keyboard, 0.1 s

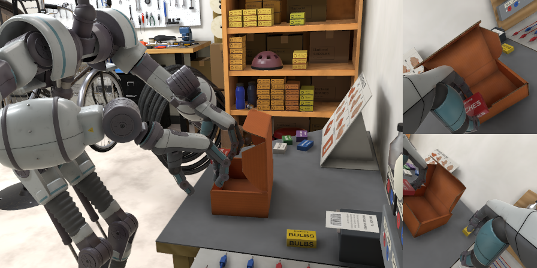R -20 415 861, 25 97 6, 94 -26 20, 50, tips 21 23 153, 29 93 155, 6 93 154. L 34 464 1164, -1 100 0, -97 -1 24, 44, tips 22 -24 153, 30 -89 155, 6 -90 155. Base. Camera 591, -2 32 95, 100 6 0

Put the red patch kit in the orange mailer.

L> d2 f2 s23 x15
